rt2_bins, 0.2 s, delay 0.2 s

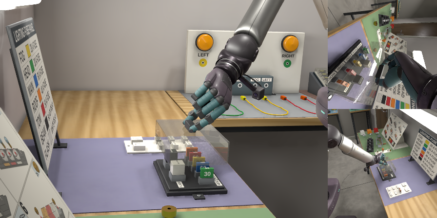R 483 364 976, 70 25 -68, -32 95 2, 27, tips 15 18 124, 16 74 125, 6 45 62, -10 42 56, -22 42 51. Camera 406 1306 1231, 14 -96 -23, -99 -15 3

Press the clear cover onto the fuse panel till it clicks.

0 128 128 116 128 128 128 223 128 128 128 128 128 128 128 128 128 128 128 128 128 128 128
